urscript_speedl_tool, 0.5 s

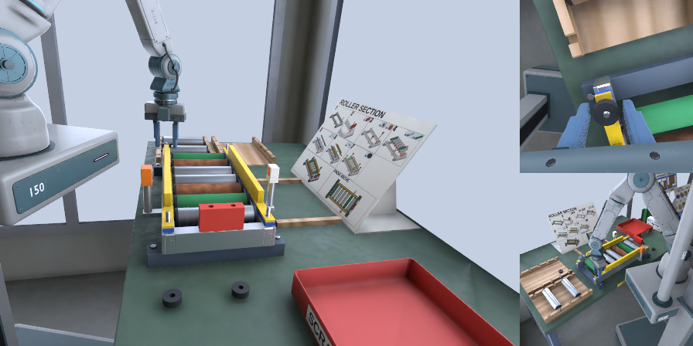R -259 274 938, 0 100 0, 100 0 9, 39. Base. Camera 367, 3 34 94, 100 -9 0

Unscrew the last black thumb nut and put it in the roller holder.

speedl(in_tool([0.001, 0.001, 0.000, 0.00, 0.00, 0.67]), a=5)
rq_move(207)
set_base([0.000, 0.000, 0.000])
